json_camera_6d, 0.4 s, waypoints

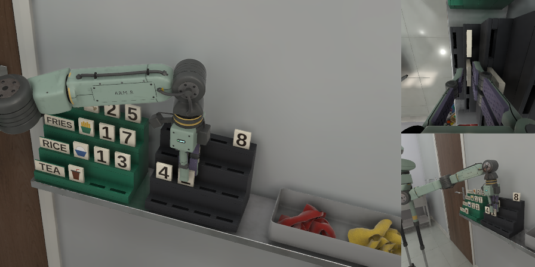R -32 85 1385, -4 78 63, 31 -59 75, 15. Camera 1782, 6 -80 -60
{"arm": {"position": [-0.032, 0.085, 1.385], "rotation": [-0.951, -0.223, 0.214, 0.306, -0.589, 0.748], "gripper": 0.015}}

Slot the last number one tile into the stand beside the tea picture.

{"arm": {"position": [-0.032, 0.085, 1.385], "rotation": [-0.951, -0.222, 0.215, 0.307, -0.590, 0.747], "gripper": 0.000}}
